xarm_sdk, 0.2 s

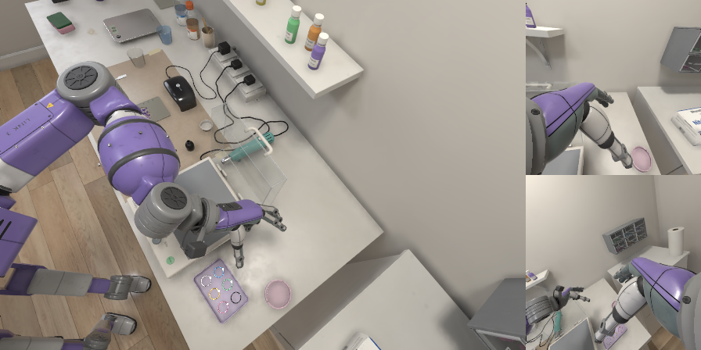R 434 -18 448, 2 81 -59, 100 -2 1, 96, tips 15 -12 123, 21 106 124, 4 106 125, -13 107 122. L 588 285 256, 50 -36 -79, -60 -80 -1, 96, tips 15 12 123, 23 -106 124, 6 -106 125, -10 -40 66. Camera 554 196 778, 2 43 -90, 98 18 10
right.set_servo_cartesian([434.1, -17.5, 447.5, 178.9, -53.9, 89.8])
right.set_gripper_position(850)
right.move_thumb(14.9, -12.0, 123.1)
right.move_index(21.1, 105.6, 124.2)
right.move_middle(3.9, 106.3, 125.3)
right.move_ring(-12.6, 106.7, 121.6)
left.set_servo_cartesian([588.1, 284.5, 256.1, -179.5, -38.0, -37.1])
left.set_gripper_position(850)
left.move_thumb(15.0, 12.3, 123.0)
left.move_index(23.3, -105.5, 124.3)
left.move_middle(5.9, -106.2, 125.3)
left.move_ring(-10.1, -39.8, 66.0)

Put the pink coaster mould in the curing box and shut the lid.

right.set_servo_cartesian([433.9, -17.3, 447.2, 179.0, -54.0, 89.8])
left.set_servo_cartesian([616.5, 260.8, 214.3, -178.4, -35.5, -41.0])
left.move_thumb(15.0, 12.0, 123.1)
left.move_index(22.6, -105.6, 124.2)
left.move_middle(5.5, -106.2, 125.3)
left.move_ring(-9.9, -40.1, 66.5)
